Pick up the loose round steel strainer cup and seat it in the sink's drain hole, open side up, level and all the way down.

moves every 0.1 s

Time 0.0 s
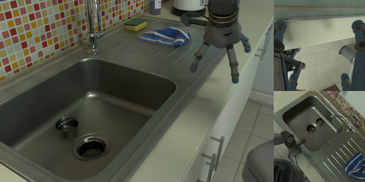C533 R549569398520591535594472518126t500427623i572500623m500572623r428500623e580481339

R501499500t500501500i499500500m500499500r501500500
Ri497500501m500497501r503500501
Rt500519505i495500501m500485504r515500504
Rt500523506i494500501m500485504r515500504
Rt500523505i495500501m500485504r515500504
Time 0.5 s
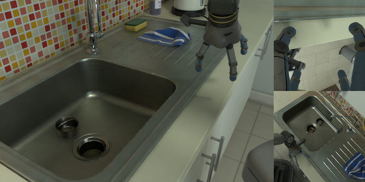C533 R549569398520591535594472518101t500445628i567500624m500560627r440500627e580481339

Rt500521502i495500501m500485502r515500502
Rt500515500i495500500m500485501r515500501
Rt500511499i495500500m500485501r515500501
Rt500508498i495500500m500485500r515500500
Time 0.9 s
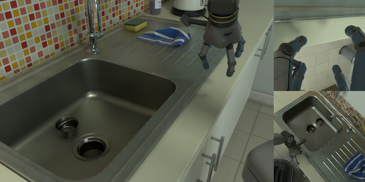C533 R549569398520591535594472518067t500464629i561500625m500544628r456500628e580481339

Rt500508498i495500500m500485499r515500499
Rt500509497i495500500r515500499
Rt500509496i495500500m500492498r515500497
Rt500507496i495500499m500494498r514500496
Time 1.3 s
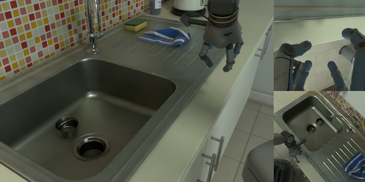C533 R549569398520591535594472518043t500474625i555500625m500531627r473500627e580481339

Ri495500499m500495498r514500496
Ri496500499m500495498r514500495
R502499499i495500499m500496498r513500495
R502498499m500496498r513500494
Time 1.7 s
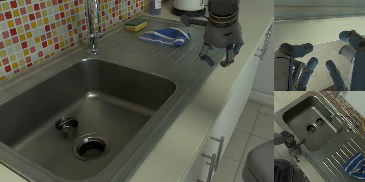C533 R549569398520591535594472518035t500477623i550500624m500525625r489500621e580481339

R502498499r512500493
Rr512500492
Rr512500492
Rr511500491
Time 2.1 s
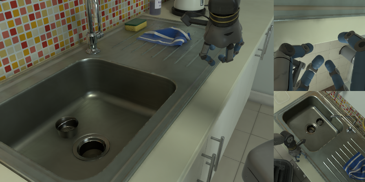C533 R549569398520591535594472518033t500477623i548500623m500523624r503500613e581481339

R500499500r510500491
R495499500499498502500r510500490
R487500501498496503500r509500490
R477499502497493505500r508500490
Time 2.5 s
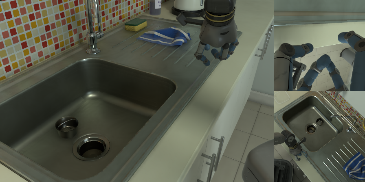C533 R545569399516593534594475523033t500477623i548500623m500523624r514500602e580481340

R469499502496490507500r505500492
R464499502496487509500r503500493
R462499503496486510500r502500494
R462499503496485511500r501500495
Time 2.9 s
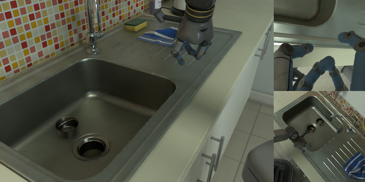C533 R527569399498596529590489542033t500477623i548500623m500523624r518500593e576483343

R462500503497485511500r501500495
R462500503498485511500r500500495
R462500503498485511500r500500495
R462501502499485511500r500500495
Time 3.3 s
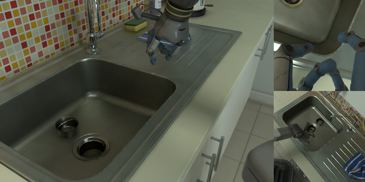C533 R509570401476594523578505562033t500477623i548500623m500523624r518500587e571486347

R462502502501485511500r500500495
R462502502502485511500r500500495
R461503502503485511500r499500496
R459504503504486511500r499500496
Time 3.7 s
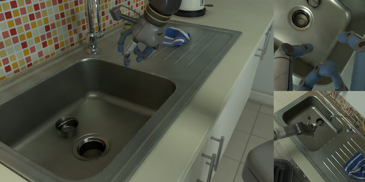C533 R491571401457589518561513578033t500477623i548500623m500523624r518500582e565491351

R458506503506486511500r499500497
R457508502507486511500
R456509502508487511500
R455513503509488510500
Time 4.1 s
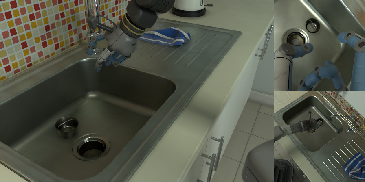C533 R471575403441579517542512590033t500477623i548500623m500523624r517500579e556499356

R455517503510488510500
R457522503511490509500
R462525503510492507500
R471526502508494505500
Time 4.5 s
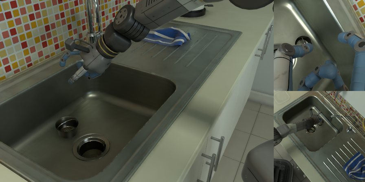C533 R453586404430569518528503596033t500477623i548500623m500523624r517500579e545514360

R481524502505497503500
R489518501
R495511500501499501500
R499504500
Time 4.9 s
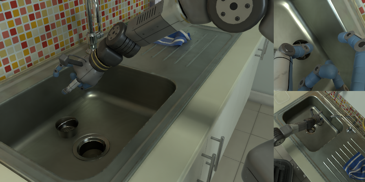C533 R448593405428567519526500597033t500477623i548500623m500523624r517500579e541524361

hold
R502499499
hold
hold
hold
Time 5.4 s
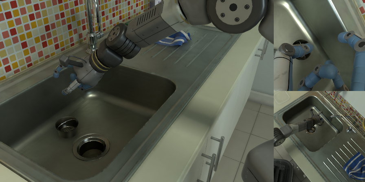C533 R448593405428567519526500597033t500477623i548500623m500523624r517500579e541524361

R501503499e500505500
R501511499e500513500
R502519499e500520500
R502523499e500524500
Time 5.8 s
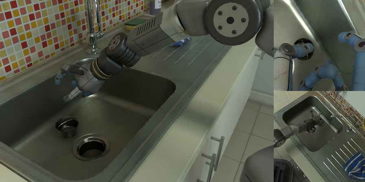C533 R448600405428567519526500597033t500477623i548500623m500523624r517500579e541529361

R501523500e499524500
R501519499e499521500
R501517499e500519500
R502516499e500518500
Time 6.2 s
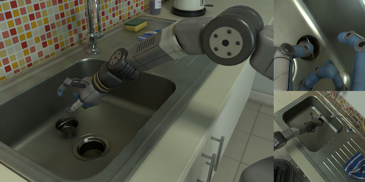C533 R448610405428567519526500597033t500477623i548500623m500523624r517500579e541539361

R502515499e500518500
R501515499e500519499
R501511499e501516499
hold
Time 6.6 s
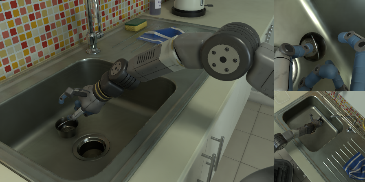C533 R448616405428567519526500597033t500477623i548500623m500523624r517500579e541547361

hold
hold
hold
hold
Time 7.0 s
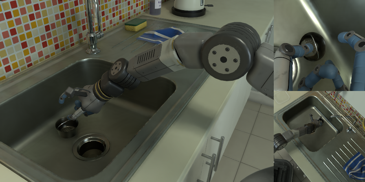C533 R448616405428567519526500597033t500477623i548500623m500523624r517500579e541547361

R499502500
R497505500
R494509501
R491513502
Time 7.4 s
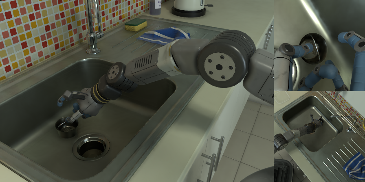C533 R446619405428567519526500597033t500477623i548500623m500523624r517500579e540551361

R490514502
R491513502500501500500
R493511502
R494508501
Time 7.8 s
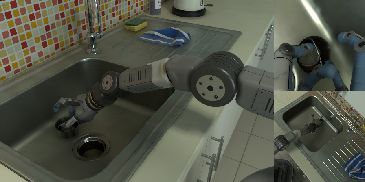C533 R441625406429567519527500596033t500477623i548500623m500523624r517500579e538562362

R496505500
R499503500
hold
R501499499
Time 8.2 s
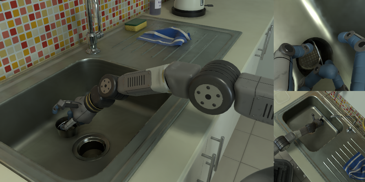C533 R440627407429567520527500596032t500477623i548500623m500523623r517500579e537567362

Rm500500499
hold
Rm500501499
Rt500508502m500494501
Rt500510501m500494501
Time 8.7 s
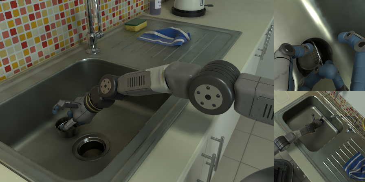C533 R440627406428567520527500596031t500478623i548500623m500522623r517500579e537567362

Rt500512499m500494501
Rt500516495m500491499
Rt500515495m500491498
Rt500511496m500490497
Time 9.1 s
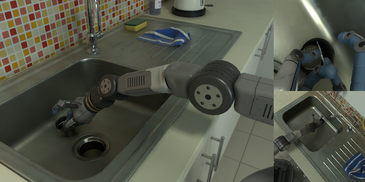C533 R440627406428567520527500596004t500496621i548500623m500514623r517500579e537567362

Rm500490496
Rm500490496
Rm500490495
hold
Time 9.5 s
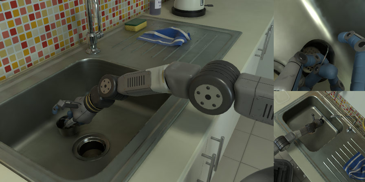C533 R440627406428567520527500596000t500500619i548500623m500503619r517500579e537567362

Rm500496498
hold
hold
R502494499501500501500
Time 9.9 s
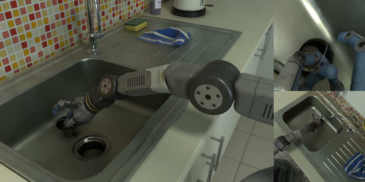C533 R440627406428567520527500596000t500497621i548500623m500505620r517500579e537567362

R504488497
R509484493500499498500
R515482489499499495500
R523485483497499491500
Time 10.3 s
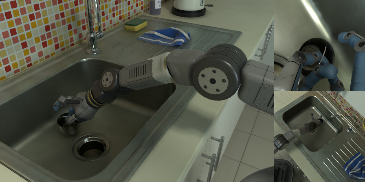C533 R444621404430569519526499597000t500497621i548500623m500505620r517500579e538555361

R529490477497499488500
R530498477497499488500
R529504479496499488500
R523509483497500490500
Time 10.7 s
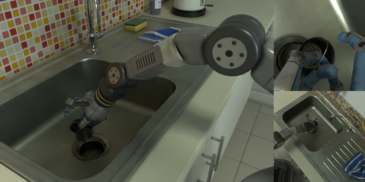C533 R456620395443581514524500597000t500497621i548500623m500505620r517500579e541541357

R516511488498500493500
R509510493499499496500
R504507497499499497500
hold
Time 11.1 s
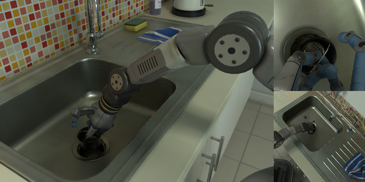C533 R461625391449585512523500597000t500496621i548500623m500505621r517500579e541541356

hold
hold
hold
hold
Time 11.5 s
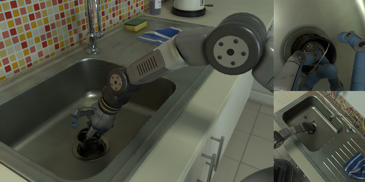C533 R461625391450586512523500597000t500496621i548500623m500505621r517500579e541541356

hold
hold
hold
R501500499
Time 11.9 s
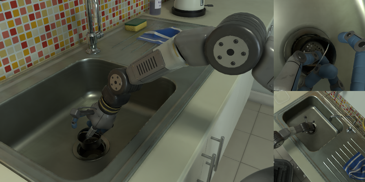C533 R461625391450586512523500597000t500496621i548500623m500505621r517500579e541541356

R500502499500501500500
R500506499
R500509499
R501512499
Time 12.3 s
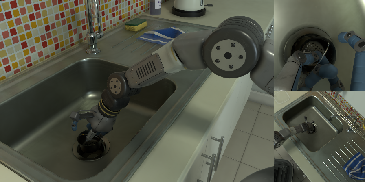C533 R460629391450586513524500597000t500496621i548500623m500505621r517500579e540543356

R501513499
R501512499
R501512499
R501511500
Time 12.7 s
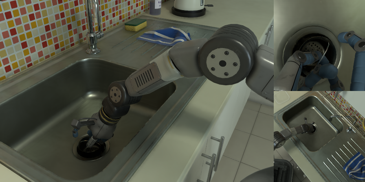C533 R460635391450586513524500597000t500496621i548500623m500505621r517500579e539547357

R501510500
R501508499
R501507499
R501504500
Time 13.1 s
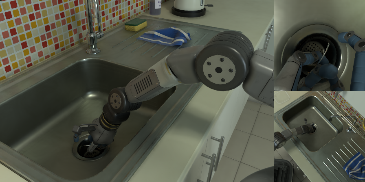C533 R460639391450586513524500597000t500496621i548500623m500505621r517500579e538550358

R501502500
hold
hold
hold
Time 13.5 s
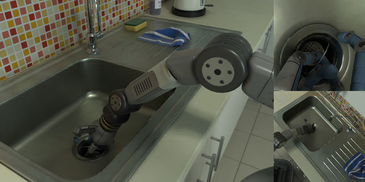C533 R460640391450586513524500597000t500496621i548500623m500505621r517500579e538551358

Rt500495502m500504502
Rt500490501m500507501
Rm500507501
Rt500489501m500507501
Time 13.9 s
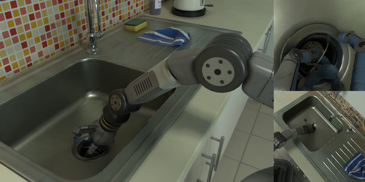C533 R460640391450586513524500597007t500489622i548500623m500510622r517500579e538551358

Rm500508502
hold
Rm500505501
hold
